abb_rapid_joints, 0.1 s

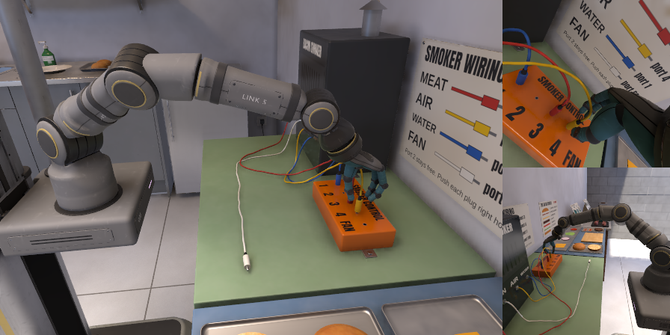R joints 37 52 33 62 -20 37 -10, 656 -161 90, 0 0 -100, 100 -1 0, 26, tips 13 20 105, 20 58 106, 5 59 106. Torso joints 538. Base. Camera 378 -700 456, 9 88 -46, 99 -11 -3
MoveAbsJ [37.1,51.7,32.7,61.9,-19.7,36.6,-10.4], vmax, fine, tool0;
g_MoveTo 26.0;
Set_thumb [13.2,19.9,104.9];
Set_index [20.3,58.4,105.5];
Set_middle [5.3,58.7,105.5];
Set_torso [538.0];
Set_base [0.0,0.0,0.0];

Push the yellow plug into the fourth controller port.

MoveAbsJ [37.1,51.7,32.7,62.0,-19.7,36.4,-10.3], vmax, fine, tool0;
g_MoveTo 24.0;
Set_thumb [12.7,23.5,104.9];
Set_index [20.3,55.4,105.5];
Set_middle [5.2,55.7,105.5];
